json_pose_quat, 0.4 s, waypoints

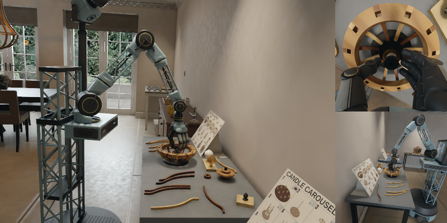R 585 206 103, 0 -1 -100, 76 -65 1, 52, tips 0 -38 175, 30 36 178, 0 37 178, -30 36 178. Base. Camera 655 -1475 674, -8 98 -20, 99 10 5
{"arm": {"position": [0.585, 0.206, 0.103], "rotation": [0.004, 0.909, 0.416, -0.001], "gripper": 0.052, "thumb": [0.000, -0.038, 0.175], "index": [0.030, 0.036, 0.178], "middle": [0.000, 0.037, 0.178], "ring": [-0.030, 0.036, 0.178]}, "base": [0.000, 0.000, 0.000]}

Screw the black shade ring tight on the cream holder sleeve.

{"arm": {"position": [0.583, 0.205, 0.103], "rotation": [0.001, 0.652, 0.758, -0.002], "thumb": [0.000, -0.039, 0.175], "middle": [0.000, 0.036, 0.178]}}
